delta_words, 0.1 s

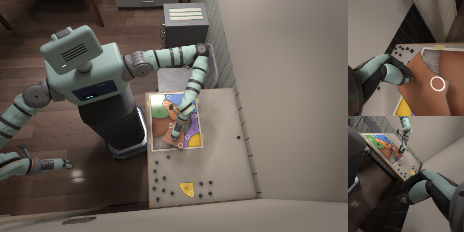R -414 854 107, 0 100 1, 100 0 9, 15, tips 13 25 105, 18 53 105, 3 54 105. L 49 1050 299, 1 100 0, 36 0 93, 0, tips 13 -34 104, 18 -45 105, 3 -46 105. Base. Camera 1137, 4 93 36, 100 -4 0

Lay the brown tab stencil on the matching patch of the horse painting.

R right 0 close 1t500501500m500500500 L left 23 down 1 away 22 cw 19t501492497i499505498m500503499 B500500500
